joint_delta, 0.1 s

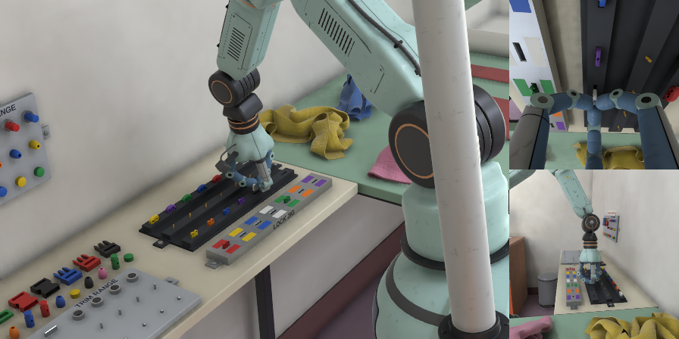R joints 34 44 99 -15 28 24, 395 -343 28, -5 -20 -98, 72 -69 10, 2, tips 0 -9 133, 9 6 133, -6 4 132. Torso joints 277. Base. Camera -176 1067 855, 34 -82 -46, -94 -34 -7

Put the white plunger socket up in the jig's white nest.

R497477530495493509498t500502499i499498499m501500500 B500500500
